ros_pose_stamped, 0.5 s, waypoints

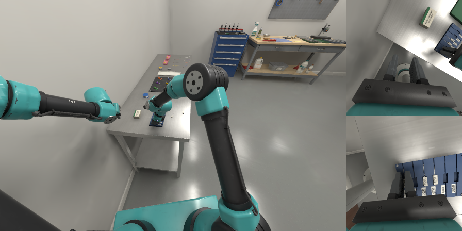R 626 50 31, 11 42 -90, 97 -26 0, 8. L 557 256 190, 41 4 -91, 10 -99 0, 30. Camera 51 -11 654, 70 -10 -70, -13 -99 0
right_pose: {position: {x: 0.6260, y: 0.0502, z: 0.0311}, orientation: {x: -0.773, y: -0.595, z: -0.177, w: 0.134}}
right_gripper: {position: 0.0079}
left_pose: {position: {x: 0.5572, y: 0.2557, z: 0.1902}, orientation: {x: -0.976, y: -0.049, z: -0.213, w: 0.012}}
left_gripper: {position: 0.0301}

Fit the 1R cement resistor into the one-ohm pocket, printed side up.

right_pose: {position: {x: 0.6270, y: 0.0500, z: 0.0311}, orientation: {x: -0.773, y: -0.594, z: -0.178, w: 0.135}}
right_gripper: {position: 0.0139}
left_pose: {position: {x: 0.5573, y: 0.2557, z: 0.1902}, orientation: {x: -0.976, y: -0.049, z: -0.213, w: 0.012}}
